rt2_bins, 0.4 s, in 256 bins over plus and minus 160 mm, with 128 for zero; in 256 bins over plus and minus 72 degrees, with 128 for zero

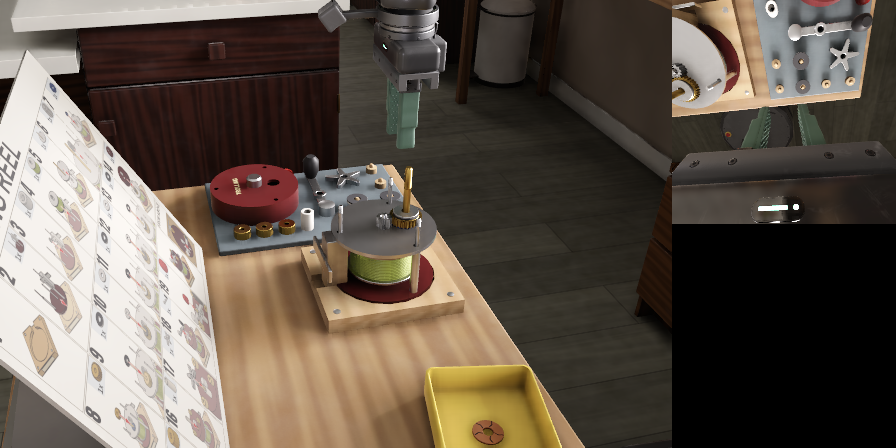R 575 -22 128, 0 1 -100, 42 -91 -1, 33. Camera 480 811 515, 17 -83 -53, -98 -21 1

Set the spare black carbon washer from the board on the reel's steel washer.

0 137 106 68 128 128 130 178
